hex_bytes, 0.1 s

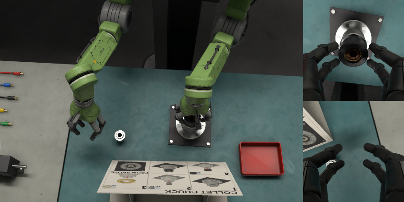R -257 1157 356, -10 94 -34, -94 3 34, 39, tips 18 -28 147, 18 27 147, -18 27 147, -18 -27 147. L 107 1194 420, 0 100 1, -100 0 -6, 56, tips 18 36 147, 18 -36 147, -18 -36 147, -18 36 147. Base. Camera 2175, -3 93 37, 100 3 0

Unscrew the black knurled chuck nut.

800800800800800800B148008008008008008008008008008008008007FC80180D8008008008E9800800800800800800800800800800800800800800800
